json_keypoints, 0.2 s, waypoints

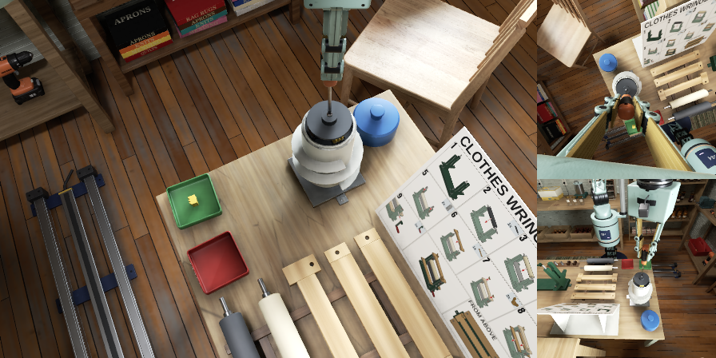R 848 349 432, 0 0 -100, -50 -86 0, 31. Camera 599 -61 1034, 10 40 -91, 90 -42 -8
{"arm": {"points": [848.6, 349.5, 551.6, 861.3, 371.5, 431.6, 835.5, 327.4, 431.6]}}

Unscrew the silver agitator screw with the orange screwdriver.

{"arm": {"points": [848.6, 349.8, 547.5, 850.1, 359.5, 427.5, 846.7, 339.8, 427.5]}}
